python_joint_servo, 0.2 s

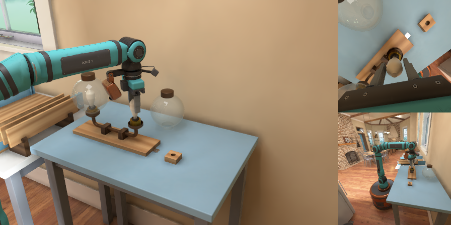R joints -26 -1 93 0 88 -163, 589 253 173, 0 0 -100, 15 -99 0, 47. Base. Camera 362 -842 698, 28 85 -44, 95 -32 -1
arm.servo_j([-0.446, -0.020, 1.630, 0.002, 1.529, -2.849])
arm.gripper.move(0.047)
base.move(0.000, 0.000, 0.000)

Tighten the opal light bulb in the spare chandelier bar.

arm.servo_j([-0.447, -0.020, 1.629, 0.001, 1.530, -2.849])
